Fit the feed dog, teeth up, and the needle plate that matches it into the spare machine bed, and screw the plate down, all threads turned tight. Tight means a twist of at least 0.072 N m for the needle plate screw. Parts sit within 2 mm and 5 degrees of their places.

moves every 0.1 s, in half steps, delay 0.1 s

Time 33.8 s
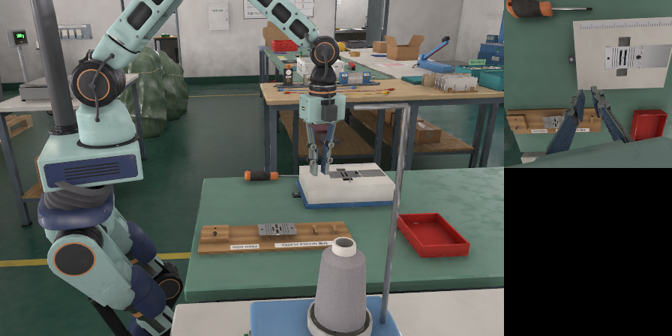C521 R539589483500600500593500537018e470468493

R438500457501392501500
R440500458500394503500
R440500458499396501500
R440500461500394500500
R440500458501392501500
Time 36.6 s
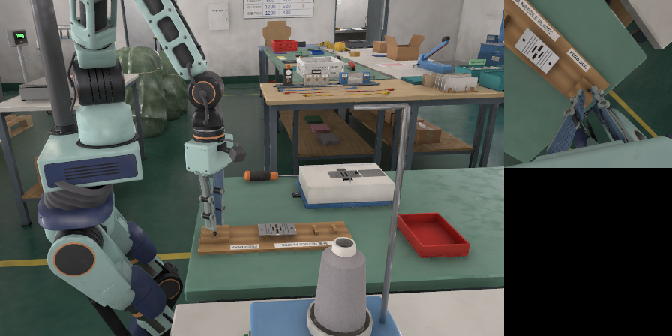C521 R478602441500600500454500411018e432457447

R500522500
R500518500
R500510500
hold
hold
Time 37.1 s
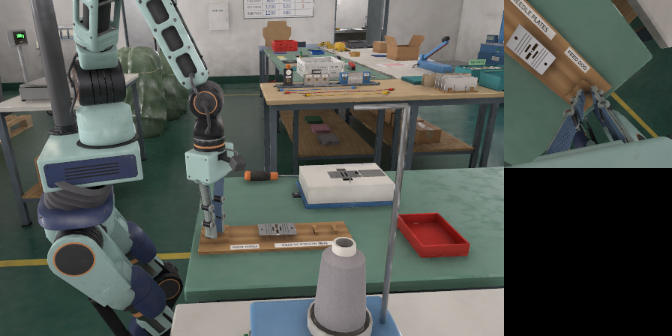C521 R478607441500600500454500411018e435459445

R500500500501500499482
hold
hold
hold
hold
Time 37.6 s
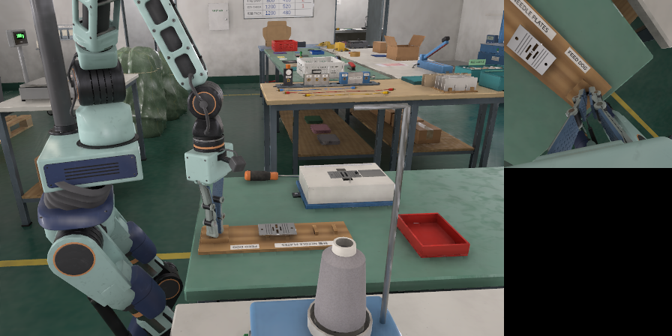C521 R478607441501600500454501411008e435459445

hold
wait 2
R501482501
R506460506500498500500
R522438520499490501500
R546426536501480501500
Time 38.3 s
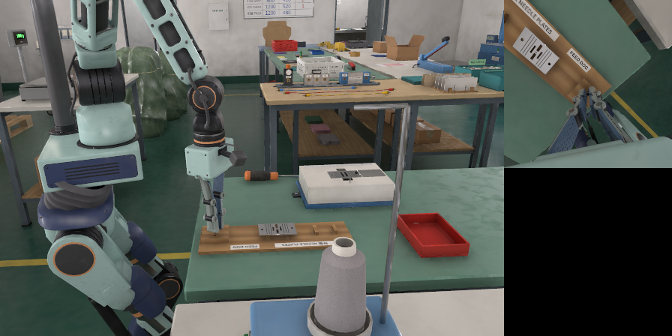C521 R479601442501600500455500411008e431455449

R569432553501474501500
R581446566501474501500
R594466576500472500500
R598486580501472499500
R600498581501472499500
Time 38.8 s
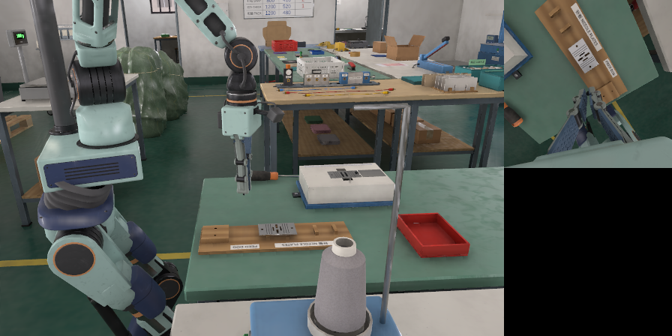C521 R497586456499600500476500403008e434454454

R601500580501472499500
R600502579501474499500
R597502579500474497500
R598500580500472497500
R598500580501472499500
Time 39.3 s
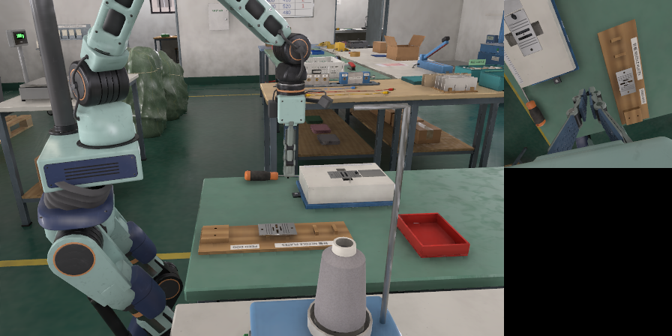C521 R526586481499600500504500400008e461468455

R594506576501474499500
R589514570500476497500
R572522556500480497500
R553528543500484497500
R534526526500488497500
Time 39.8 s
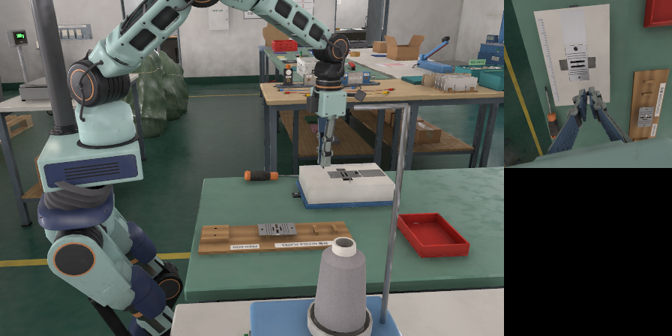C521 R549590499499600500526500403008e479484464

R521520516500492497500
hold
R501502501
hold
R500500500
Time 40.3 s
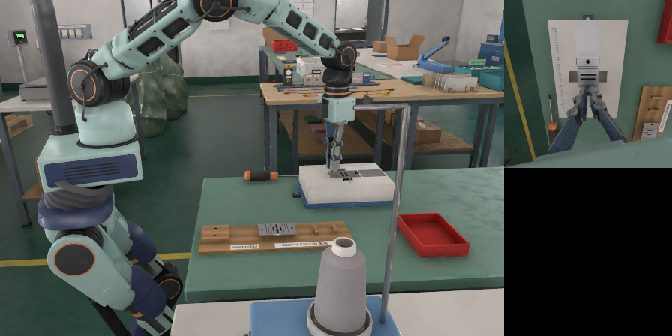C521 R553593502500600500531500405008e481487465

hold
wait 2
R500508500
R500514500
R500516500
R500512500
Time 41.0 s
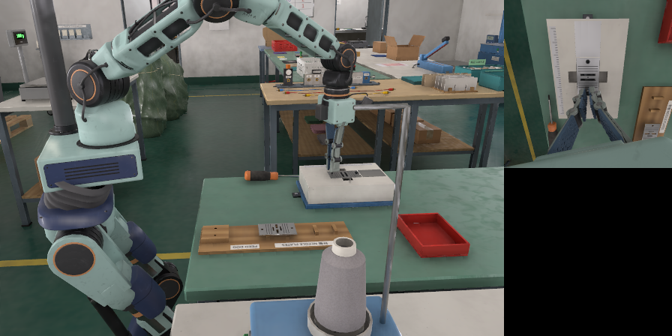C521 R553595502500600500531500405008e482488465

R500506500
hold
hold
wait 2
R500502500
R500504500500508500500e504508496
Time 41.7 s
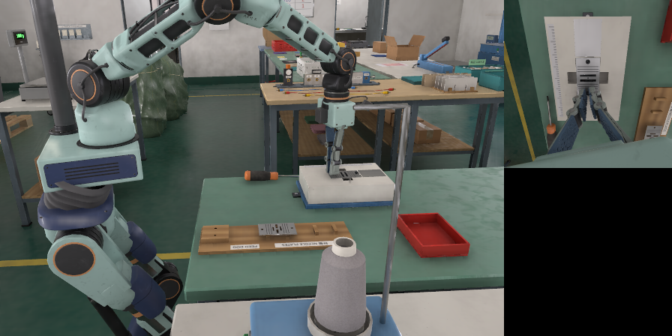C521 R553596502500600500531500405008e482488465

R500504500500542500500
R501502499501580501500
R500502500500602500500
R500502500500612500500
R500502500499618501500
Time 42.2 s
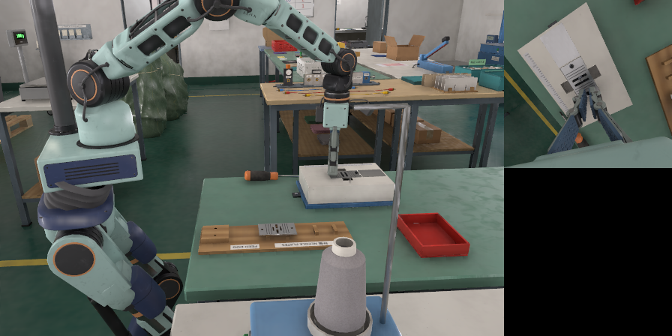C521 R553597502500600501460501409008e482485470

R500502500499618501500
R500502500499616499500
R500502500499618499500
R500502500499618501500
R500502500499616501500
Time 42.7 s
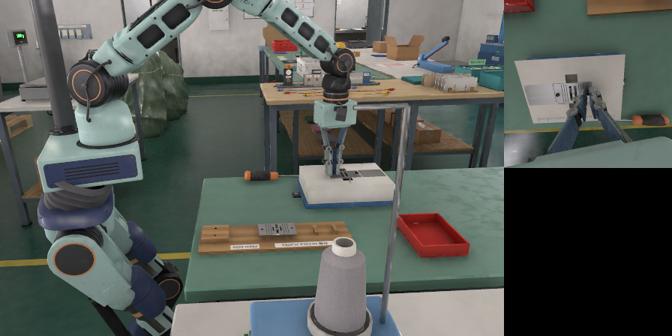C521 R553597502501600500401501485008e481481477

R500502500500618500500
R500502500500616500500
R501502501500616500500
R501502501499618501500
R501502501499618501500
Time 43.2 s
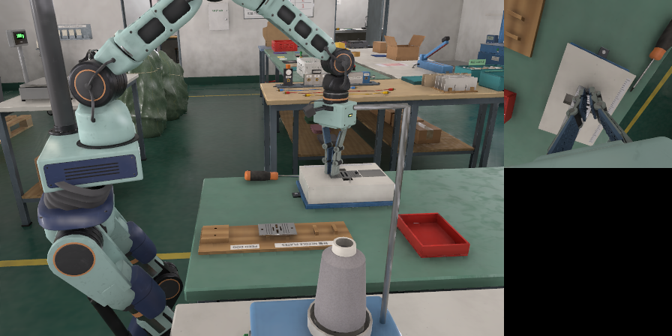C521 R553597502500600500441500581008e480479487

R501504501499620499500
R500504500499618499500
R500502500500618500500
R501502499499620501500
R501504499499620501500
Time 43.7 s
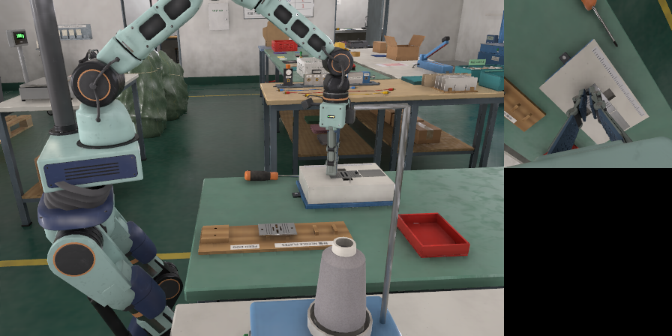C521 R553597502500600500546500589008e479478497

R501504499497618500500
R501504499497618500500e498506530
R501504499499616501500
R501502499500618500500
R501502499499616499500
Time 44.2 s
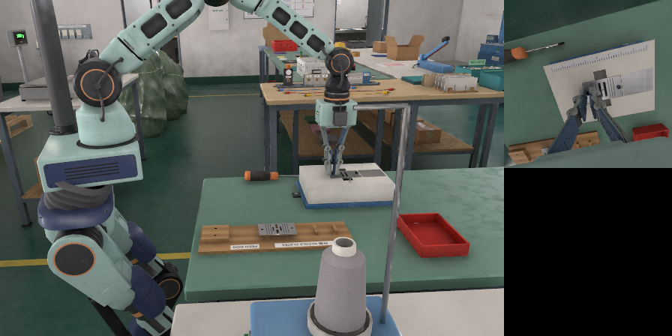C521 R553597503499600500599501488008e479481508

R500502497497620500500
R500502497499620501500
R499502499499614501500
R499502499497610500500
R499502499497598500500
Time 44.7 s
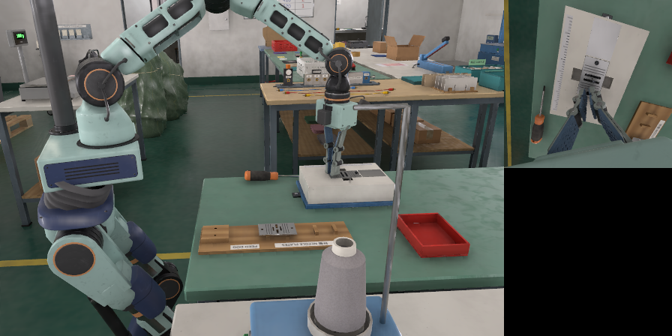C521 R553597502500600501545501411008e478483515

R499502499499560501500
R499500499499520501510
R499500499500504500507
R499500499500500500500
hold
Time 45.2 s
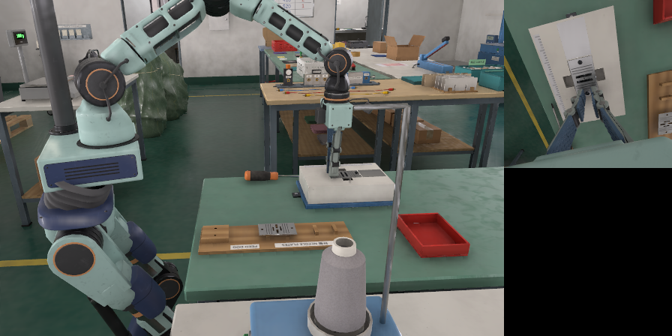C521 R553597502500600500510501400015e478485519

R501500501500492500500
R499500501500458500500
R499498501500420500500
R500498500500396500500
R501500499500384500500
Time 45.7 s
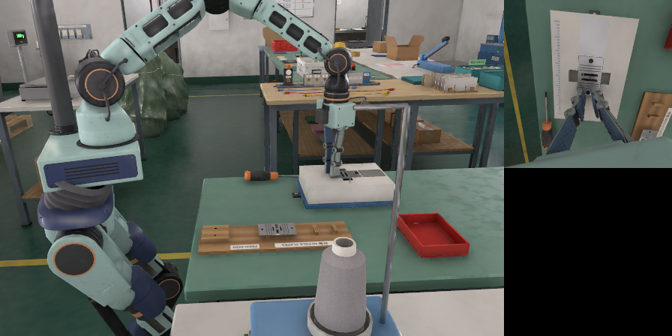C521 R553597502499600500549500413015e478484517

R500500500500382500500
R500500500501382499500
R500500500503382500500
R500500500501382501500
R501498501500382500500
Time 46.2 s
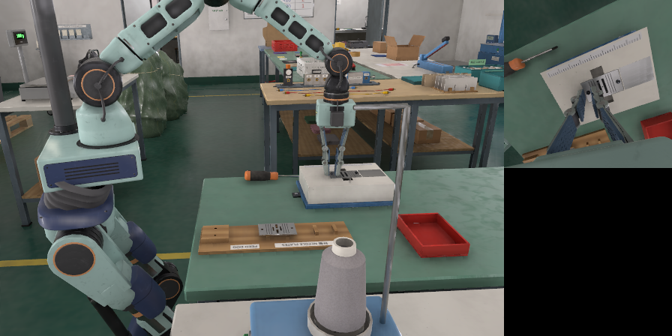C521 R553597502499600500599501516015e479480506

R500498500500382500500
R500500500500382500500
R500502500500384500500
R500500500500382500500
R500500500500382500500
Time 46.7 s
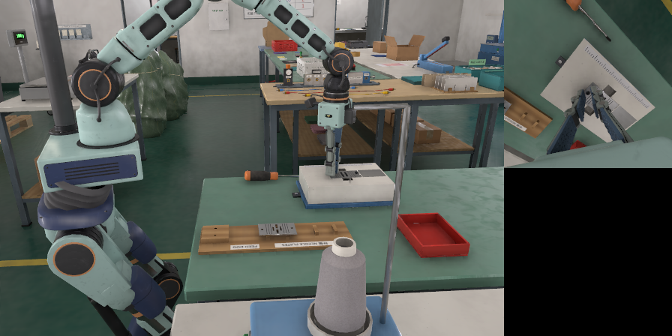C521 R553597502500600499531501595015e479479497

R500500500501380501500
R500500500501380501500
R501500499500384500500
R500500500500384500500
R500500500501382501500
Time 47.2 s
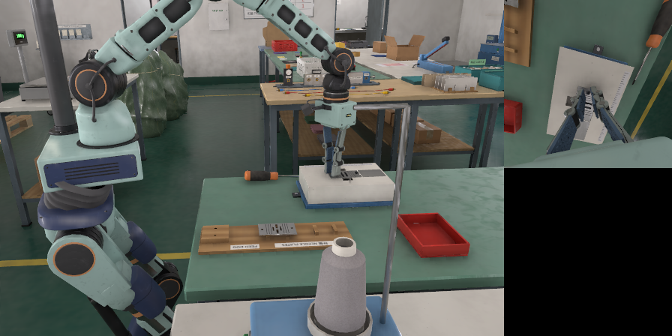C521 R553597502501600499437501578015e480479489

R500500500501380501500
R500500500500382500500
R500500500501382499500
R500500500500382500500
R500502500500380500500
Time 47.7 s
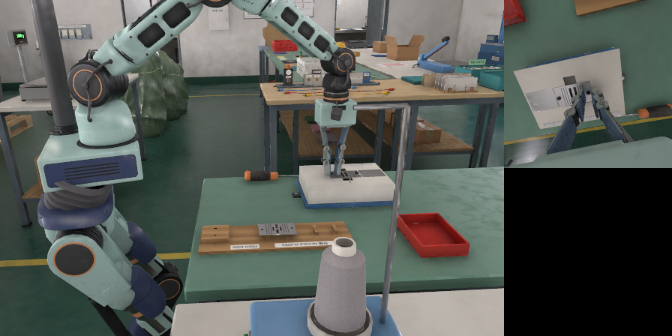C521 R553597502500600500406500467015e481482477

R499500501500380500500
R500500500501380501500e505520459
R500500500501382501500
R501502499500384500500
R500502500500390500500
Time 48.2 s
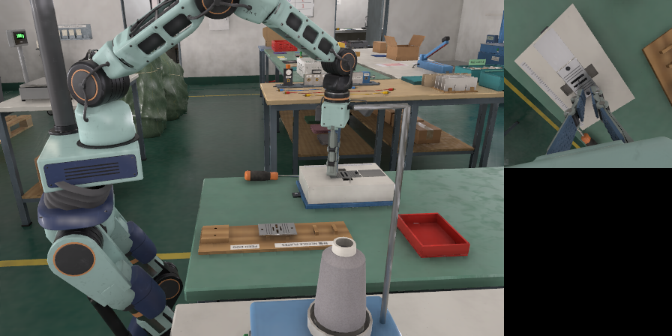C521 R553597502500600500487500401015e482486468

R500500500500402500500
R500500500500442500500
hold
hold
hold
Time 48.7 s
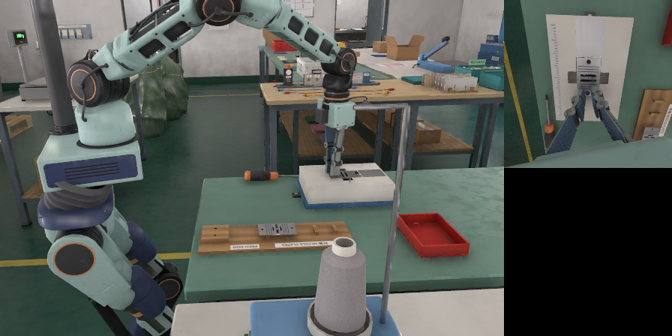C521 R553597502500600500534500406015e483489465

hold
hold
hold
R499500501501500499500
R499500501501500499485
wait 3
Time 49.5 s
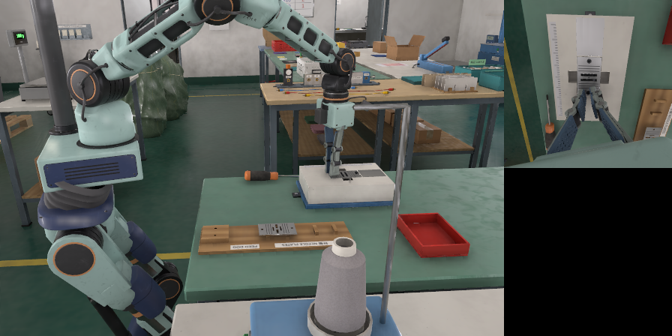C521 R553597502500600500533500406008e482488465

R500500500500506500500
R500500500500542500500
R500500500500580500500
R500502500500604500500
R500502500500614500500
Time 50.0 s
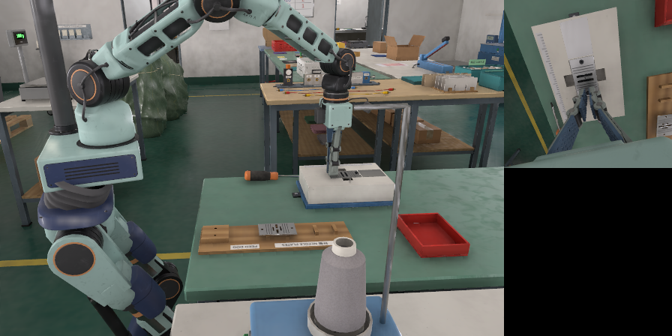C521 R553597502500600500504500400008e482487467

R500502500500616500500
R500502500500616500500e498486530
R500502500499618501500
R500502500499618501500
R500502500499616501500
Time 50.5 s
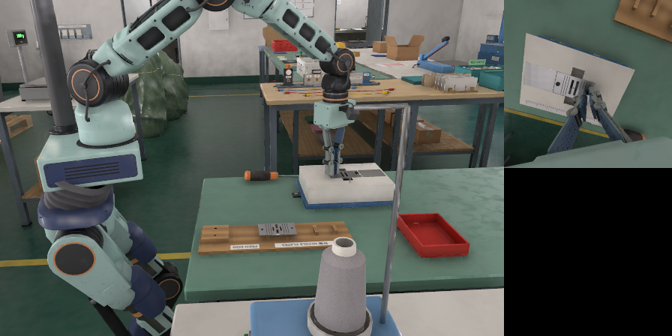C521 R553597502501600500408501460008e481481477

R500502500500616500500
R499502501500618500500
R499502501499620501500
R499502501499616501500
R497502500499616501500
